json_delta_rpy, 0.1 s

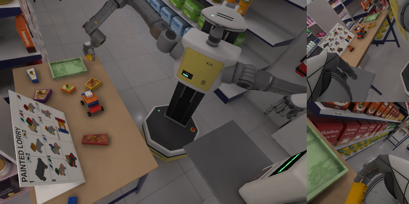R 208 -748 55, 1 0 -100, -21 -98 0, 57, tips 13 15 134, 25 88 135, 6 89 135, -11 45 61. L 269 396 379, 0 1 -100, -42 91 1, 55, tips 11 -2 134, 16 -100 136, 7 -47 80, -11 -44 71. Base. Camera 923 54 867, -60 -20 -77, -49 86 16

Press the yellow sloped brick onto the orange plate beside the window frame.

{"right": {"position": {"x": 15.2, "y": 15.4, "z": 10.4}, "rotation": {"roll": -0.1, "pitch": -0.1, "yaw": -5.4}, "grip": 0.41}}
